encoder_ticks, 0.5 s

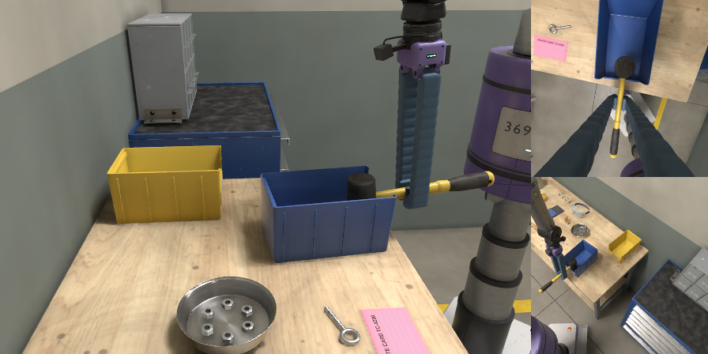R joints 18 39 135 10 11 12, 463 -126 89, -7 6 -100, -64 -77 0, 13. Torso joints 389. Camera 1260 162 494, -69 -59 -42, -65 76 0
2253,2492,3584,2163,2173,2179,13,389

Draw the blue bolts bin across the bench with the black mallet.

2255,2426,3573,2103,2240,2233,0,389
